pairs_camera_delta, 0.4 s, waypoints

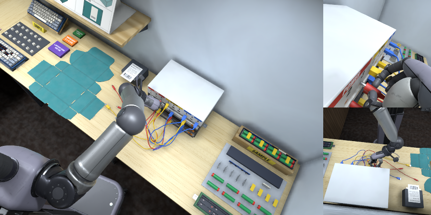R -11 -18 1075, 31 10 95, 81 49 -32, 1, tips 15 28 91, 17 46 93, 6 38 53, -9 36 47. Base. Camera 1130, 5 -45 -89

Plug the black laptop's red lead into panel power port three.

position x=+2 y=-3 z=+2 rotation rx=+0.9 ry=+0.2 rz=-0.1 grip=-1 thumb thumb_x=+2 thumb_y=+11 thumb_z=-6 index index_x=+1 index_y=-10 index_z=-6 middle middle_x=+0 middle_y=+0 middle_z=+0 ring ring_x=+0 ring_y=-1 ring_z=+1 | base forward=+0 left=+0 turn_left=+0.0
